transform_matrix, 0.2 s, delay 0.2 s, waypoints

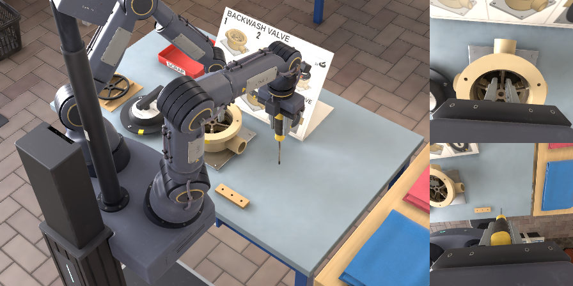R 315 -305 345, -1 0 -100, 0 -100 0, 29. L 444 28 84, 0 0 -100, -1 -100 0, 18. Base. Camera -645 -980 1540, 50 47 -73, 65 -76 -5
right matrix: 1.000 0.004 -0.006 0.315 0.004 -1.000 0.001 -0.305 -0.006 -0.001 -1.000 0.345; gripper: 0.029
left matrix: 1.000 -0.006 -0.003 0.444 -0.006 -1.000 0.002 0.028 -0.003 -0.002 -1.000 0.084; gripper: 0.018
base: 0.000 0.000 0.000

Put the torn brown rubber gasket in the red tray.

right matrix: 1.000 0.011 -0.005 0.315 0.011 -1.000 -0.002 -0.305 -0.005 0.002 -1.000 0.345; gripper: 0.000
left matrix: 1.000 -0.006 0.000 0.444 -0.006 -1.000 -0.001 0.028 0.000 0.001 -1.000 0.085; gripper: 0.000
base: 0.000 0.000 0.001
